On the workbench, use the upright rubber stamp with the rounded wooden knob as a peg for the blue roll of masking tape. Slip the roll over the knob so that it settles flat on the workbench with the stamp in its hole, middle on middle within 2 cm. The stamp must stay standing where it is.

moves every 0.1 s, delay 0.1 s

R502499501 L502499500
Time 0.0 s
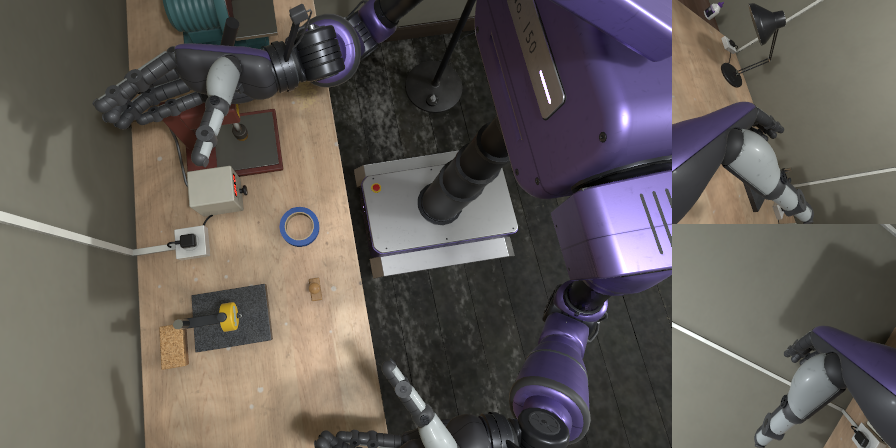C578 R423652321451489414413507549168t526482716i537682718m507683719r478684713l451681680e520746443 L510687200420488558559472576168t526519716i537318718m507317719r478316713l451319680e664767245

Ri499500500m500497500
Ri496500500m500466497r500482502l500496502
Ri493500499m501423474r501428488l503461511
Ri492500499m503406433r503397448l510407492
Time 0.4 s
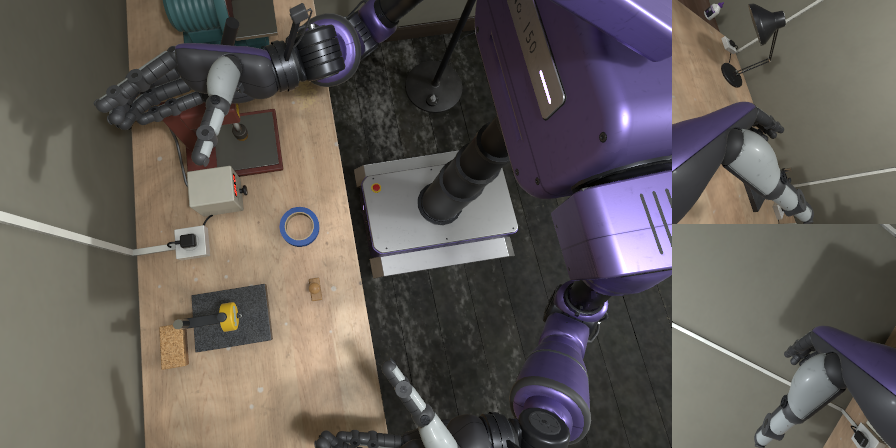C578 R423652321451489414413507549164t526482716i534682718m507661718r478672714l451677682e520746443 L511687200420488558559472576168t526519716i537318718m507317719r478316713l451319680e664767244

Ri494501499m503433425r504413407l513394443
Rm503472447r503461420l509433421
Rr502493458l502482438
Rm501498489l500501477
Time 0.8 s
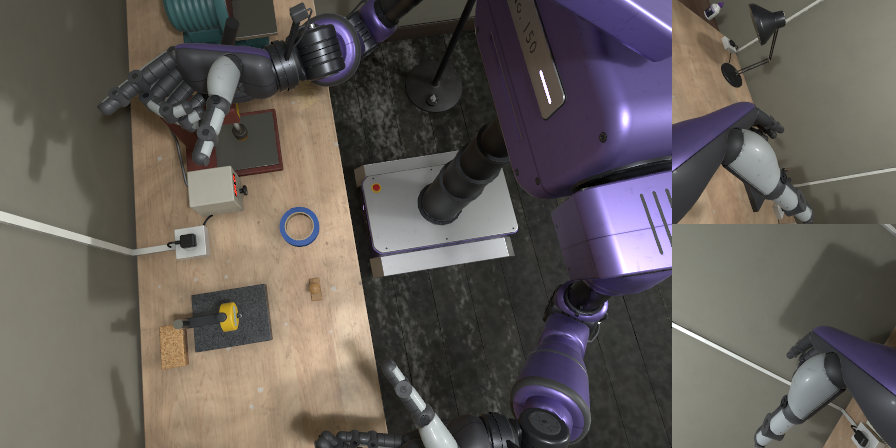C578 R423652321451489414413507549123t526481716i527683717m510577642r482569627l463565633e520746443 L511687200420488558559472576168t526519716i537318718m507317719r478316713l451319680e664767244

Rm500500492r501500497l500503492
R502500498t500506501i499486502l501502495e495496504
R505502494502499500500t500512501i499482502e487489512
R510507489505498499500t500513501i500490501l501500498e482484517
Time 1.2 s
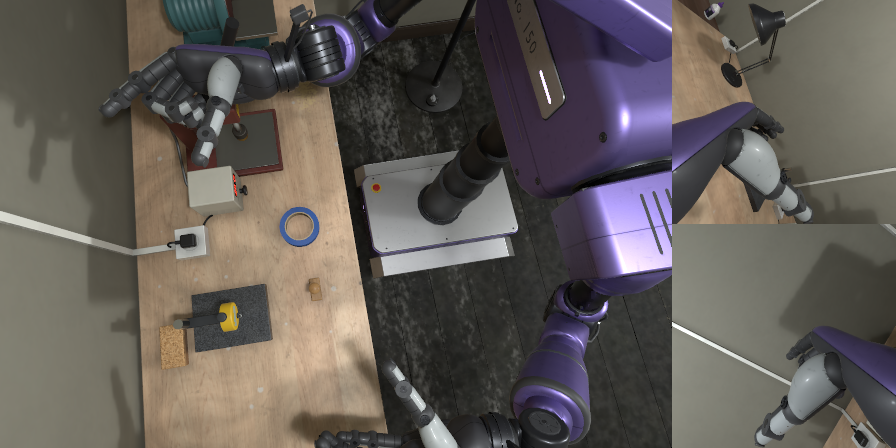C578 R424652321451489414413507549114t527485717i526674719m511576630r483570616l463569606e520746444 L511687200420488558559472576168t526519716i537318718m507317719r478316713l451319680e664767244

R518515483510496498500t500507500i500495500e478480519
R525523479513495497500t499506501i500493501m500500499r499501498l500500498e474474523
R529531479516494496500t500502500i500498500m501500500r499500499l500500499e478477521
R531537482518492496500t500506501i500496501m500500499r500500499e486484517
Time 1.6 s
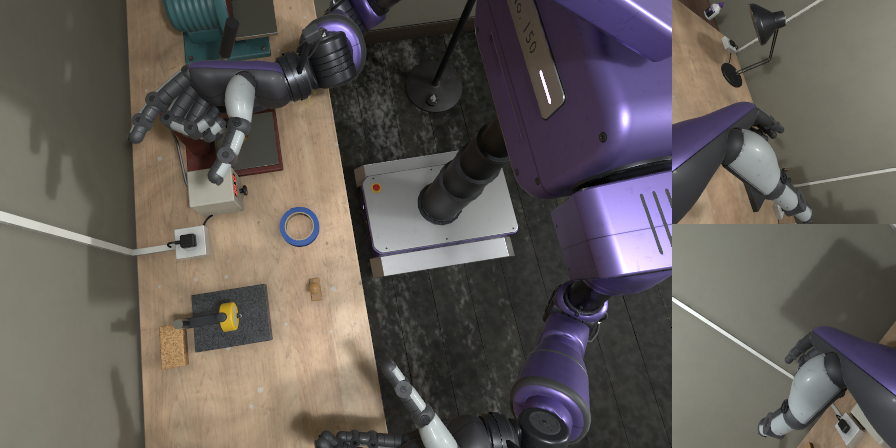C578 R432661313454503411411503546097t526497718i526663720m511576629r483570615l463569604e512738450 L511687200420488558559472576168t526519716i537318718m507317719r478316713l451319680e664767244

R532542487519491495500t500500499i500503500m500500501r500500501e490489518
R532544492519491495500t500501500e492490519
R531545496519491495500e492489520
R530546499519491495500e492489520
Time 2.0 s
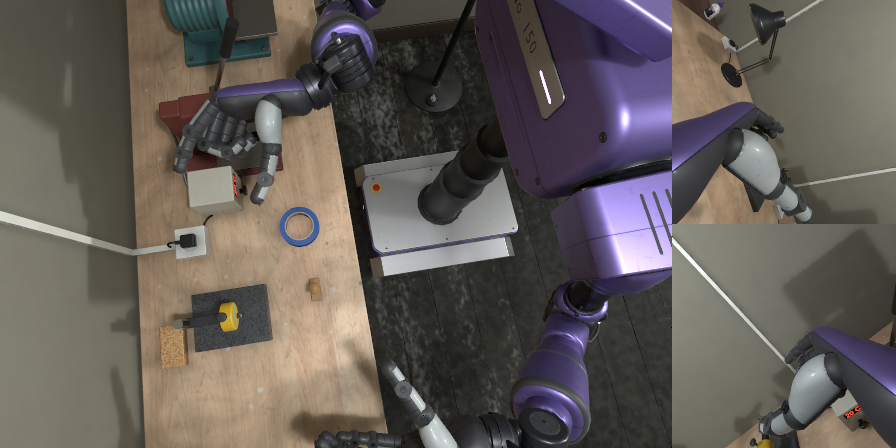C578 R444679309463525411408498538095t526499718i526664720m511576630r483570615l463569604e508735455 L511687200420488558559472576168t526519716i537318718m507317719r478316713l451319680e664767244

R528546501519491495500e493490518
R527547502519491495500e494490515
R528547503519491495500e493490513
R528547505519492495500e493490510
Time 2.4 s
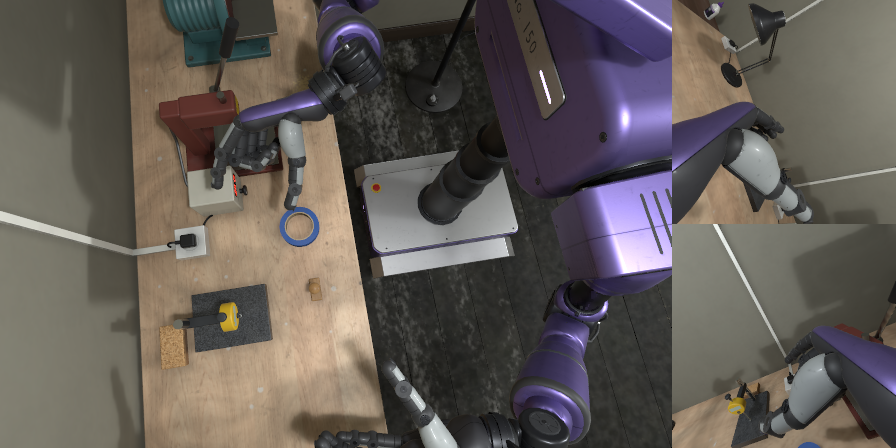C578 R458703310475553419404495526095t526499718i526665720m511576630r483570616l463569604e506732461 L511687200420488558559472576168t526519716i537318718m507317719r478316713l451319680e664767244

R527547506519492494500e494491507
R527547505519491494500e494492504
R526547505519491494500e494493501
R524544505518493495500e494494498 L501500500
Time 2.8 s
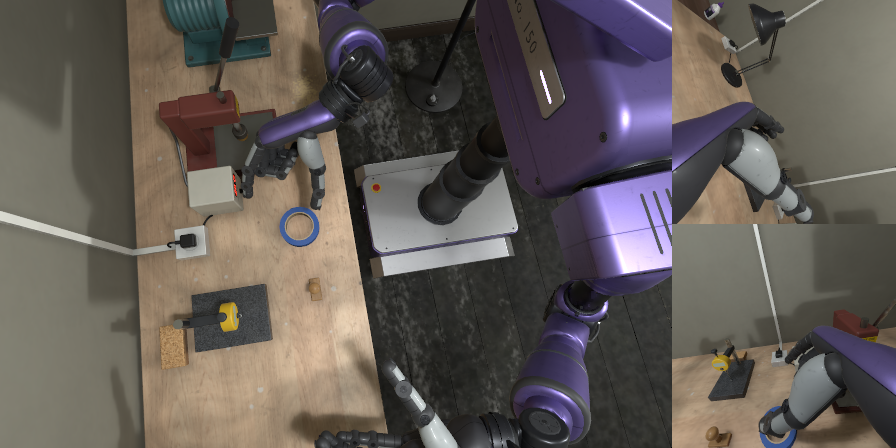C578 R470725313487573433401496514095t526499718i526665720m511576630r483570616l463569604e505730464 L511687200420488558559472576168t526519716i537318718m507317719r478316713l451319680e664767244

R521536504515494496500e495494496
R516527503511495497500e497496497
R511516502508497497500e497497498
R507509501505498498500e497497498
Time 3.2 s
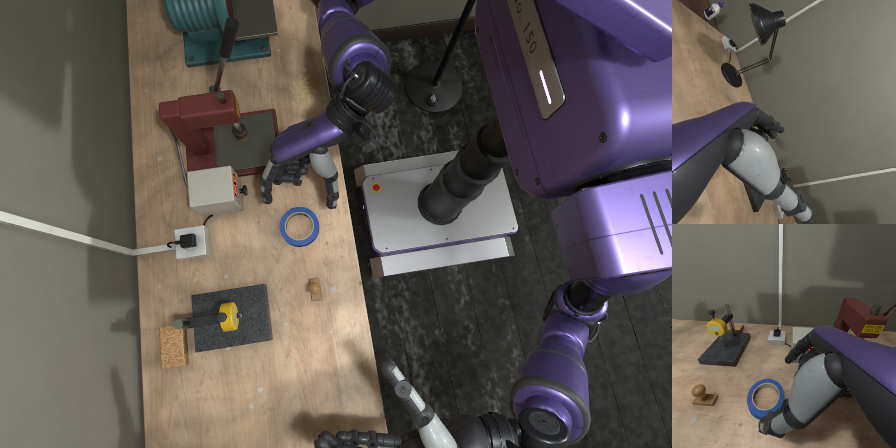C578 R477740316495585447400498507095t526499718i526665720m511576630r483570616l463569604e504729463 L510687200420488558559472576168t526519716i537318718m507317719r478316713l451319680e664767244

hold
hold
R501499500
hold
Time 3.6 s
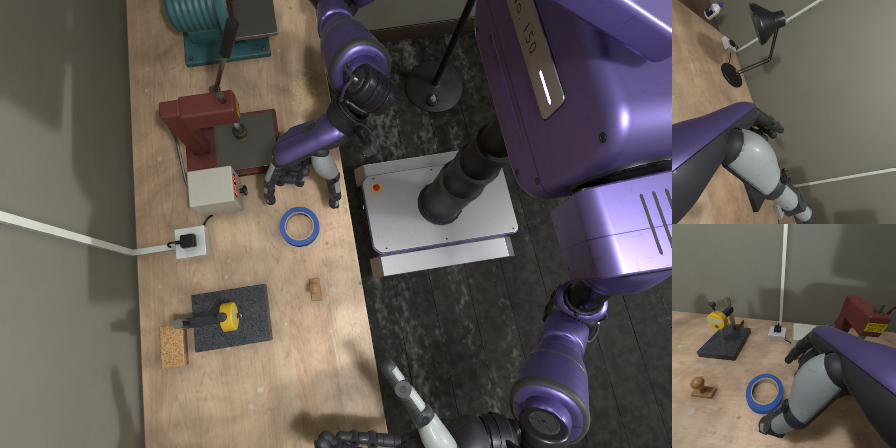C578 R478742316496586449400499506095t526499718i526665720m511576630r483570616l463569604e503728461 L510687200420488558559472576168t526519716i537318718m507317719r478316713l451319680e664767244

hold
hold
hold
hold
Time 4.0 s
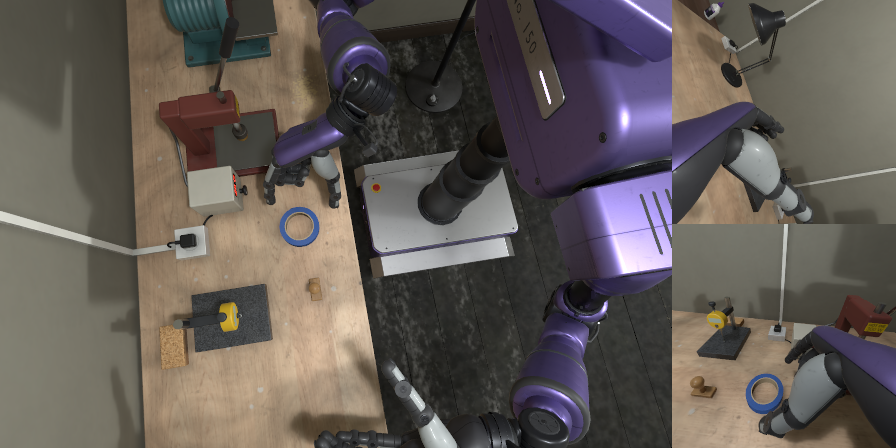C578 R478742316497586449400499506095t526499718i526665720m511576630r483570616l463569604e503728461 L510687200420488558559472576168t526519716i537318718m507317719r478316713l451319680e664767244

hold
R503498500
hold
hold
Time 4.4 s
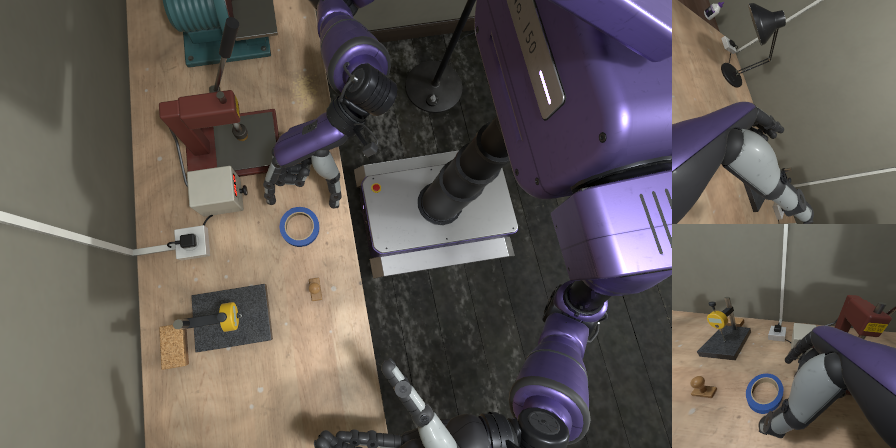C578 R479742316497586449400499505095t526499718i526665720m511576630r483570616l463569604e503728461 L510687200420488558559472576168t526519716i537318718m507317719r478316713l451319680e664767244

hold
R498509495
R496518489501500499500
R494528484e505507496
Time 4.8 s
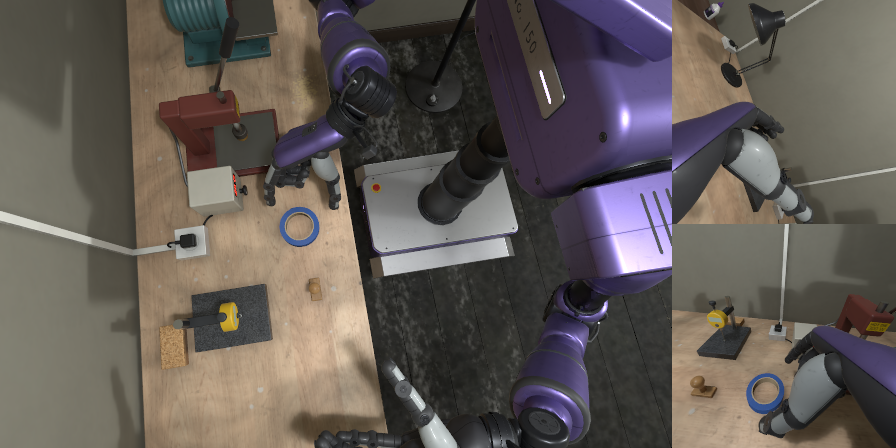C578 R478744315497587450400500505095t526499718i526665720m511576630r483570616l463569604e503729461 L510687200420488558559472576168t526519716i537318718m507317719r478316713l451319680e664767244

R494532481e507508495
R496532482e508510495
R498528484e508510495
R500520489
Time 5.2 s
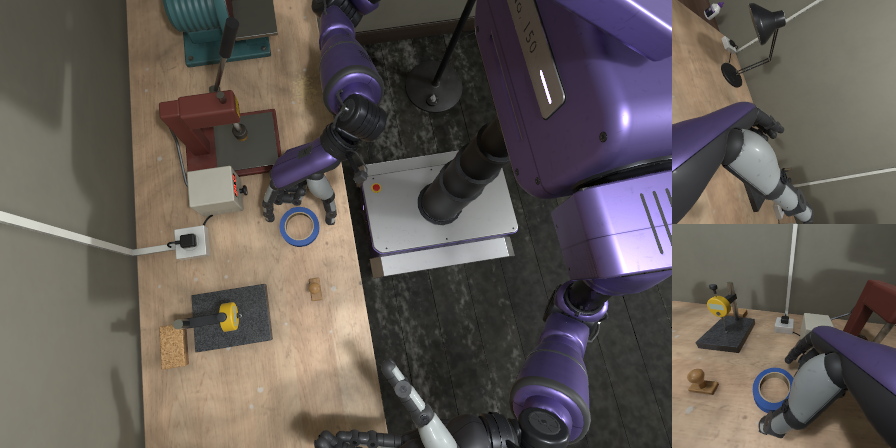C578 R476758307498587451400501505095t526499718i526665720m511576630r483570616l463569604e506732457 L510687200420488558559472576168t526519716i537318718m507317719r478316713l451319680e664767244

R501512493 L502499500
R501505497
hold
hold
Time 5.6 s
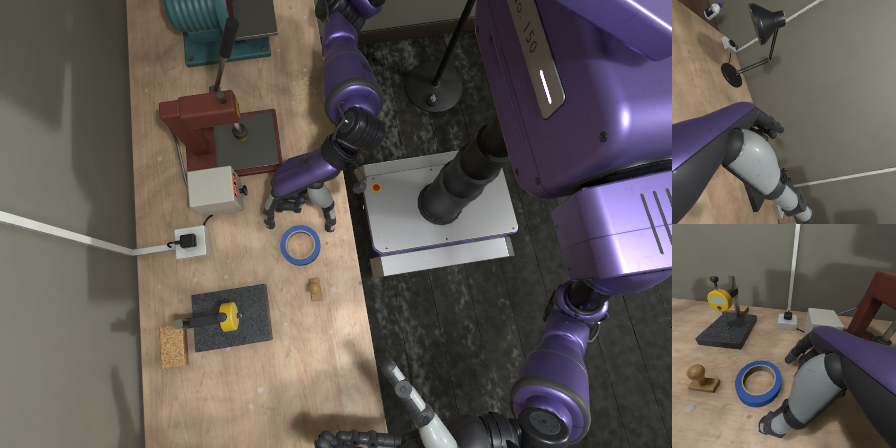C578 R475763304498587450400501505095t526499718i526665720m511576630r483570616l463569604e508734455 L510687200420488558559472576168t526519716i537318718m507317719r478316713l451319680e664767244

hold
R502499496
R502499490499500500500
R503500484
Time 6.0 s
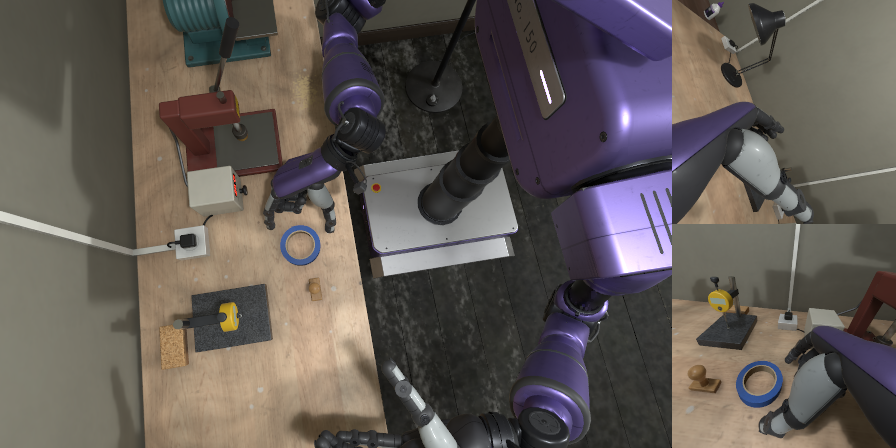C578 R475763303498586450400500505095t526499718i526665720m511576630r483570616l463569604e508735455 L510687200420488558559472576168t526519716i537318718m507317719r478316713l451319680e664767245

R502500482
R502499483500500501500e496497485
R501498485
R500499490
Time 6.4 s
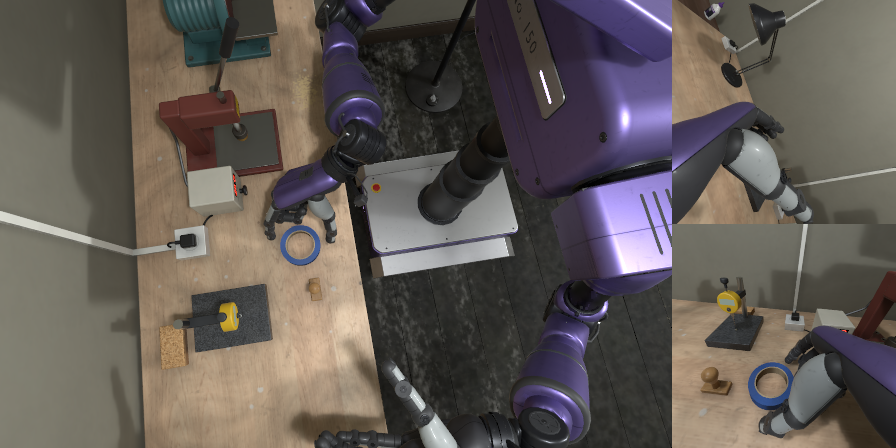C578 R476763296498586450400500505095t526499718i526665720m511576630r483570616l463569604e508735448 L510687200420488558559472576168t526519716i537318718m507317719r478316713l451319680e664767244

R500498494
R501499498
hold
hold
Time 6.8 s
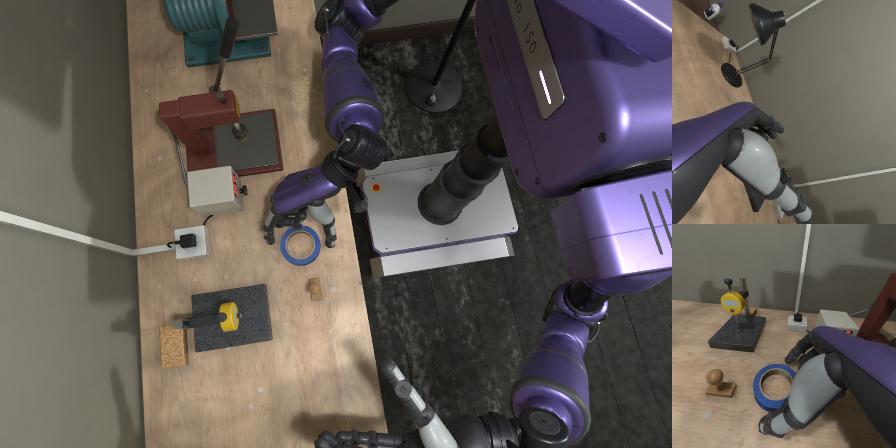C578 R476763293497586450400500505095t526499718i526665720m511576630r483570616l463569604e508734445 L510687200420488558559472576168t526519716i537318718m507317719r478316713l451319680e664767244

R502499497t500504500i500497500
R502498494
R502498493i500497500
R502498495t500503500i500497500
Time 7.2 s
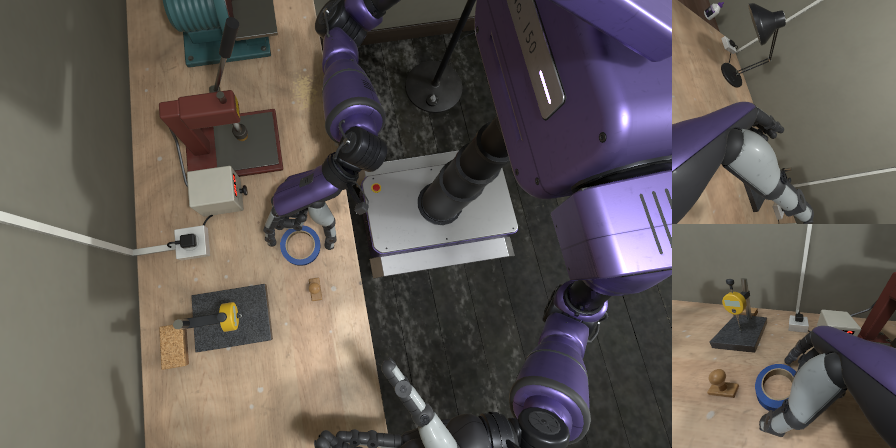C578 R476763292497586449400500505091t527502718i526662720m511576630r483570616l463569604e508735444 L510687200420488558559472576168t526519716i537318718m507317719r478316713l451319680e664767244

R502499498t500503500
Ri500497500
Ri500499500m500500499
Rt500509501i500491501m500500496r500501497l501500498
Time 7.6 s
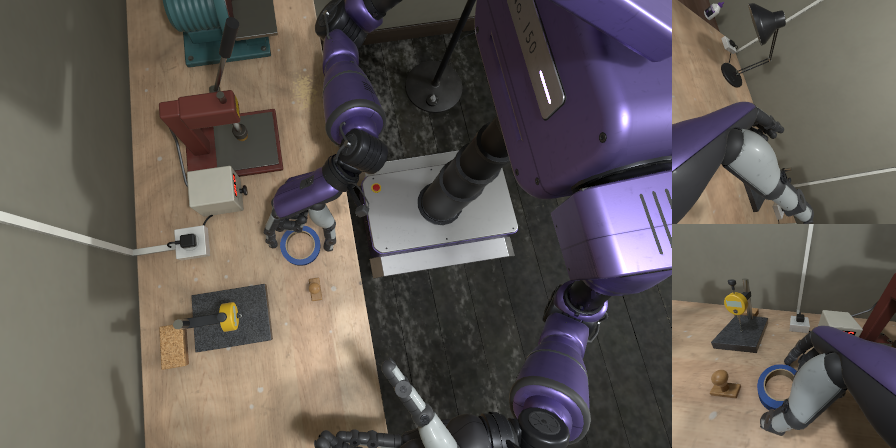C578 R476763291497586449400500505086t527506718i526659720m511576630r483570616l463569604e508735442 L510687200420488558559472576168t526519716i537318718m507317719r478316713l451319680e664767244

Rt500501500i500499500m500500499r500501500l501500500
Rt500509500i500492500m500500497r500501497l501500498
Rt500499499i500501499m500500502r500500502l500500502
Rt500508499i500492499m500500502
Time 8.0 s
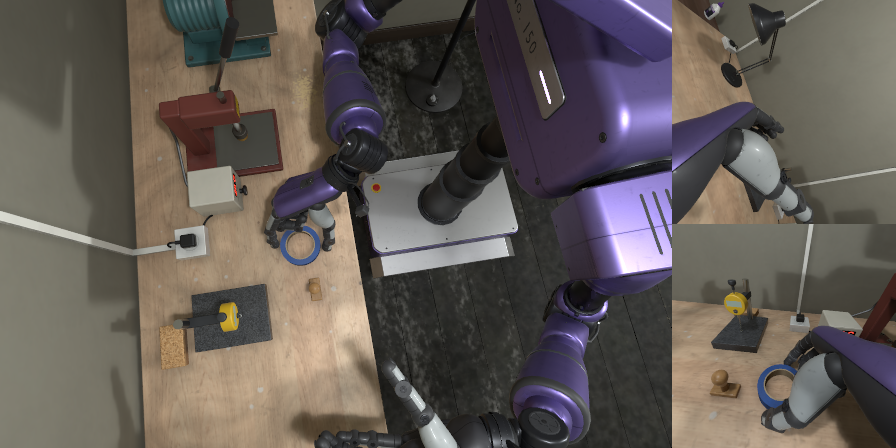C578 R476763291497586449400500505079t527510718i526655720m511576628r483571614l463569603e508735442 L510687200420488558559472576168t526519716i537318718m507317719r478316713l451319680e664767244

Rt500509500i500490500
Rt500511500i500489500
Rt500504500i500496500r500500499l501500499
Rt500512500i501488500m500500495r500500495l501500496
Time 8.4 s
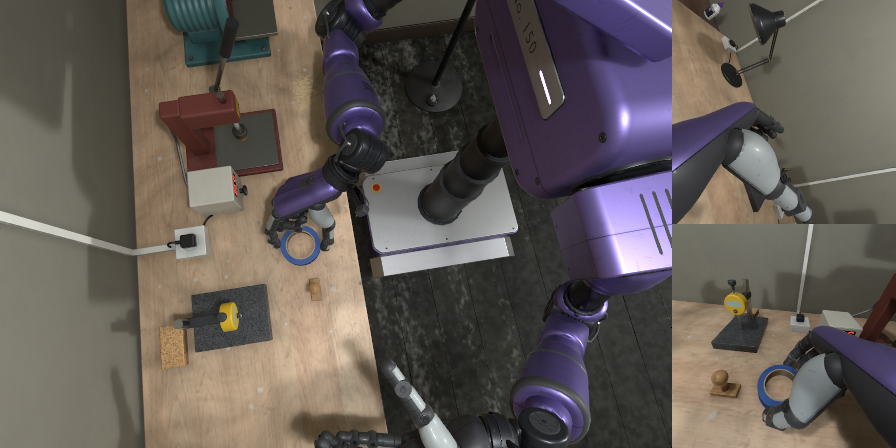C578 R476763291497586449400500505071t527515718i526649720m511576630r483571616l463569605e508735442 L510687200420488558559472576168t526519716i537318718m507317719r478316713l451319680e664767244

Rt501521499i502479499m500499494
Rt501523499i502477499m500499494r500500495l501501496
R501498500t501524498i502476498m500500494r500500495l501501496
R501493500m500500494r500500495l501501496
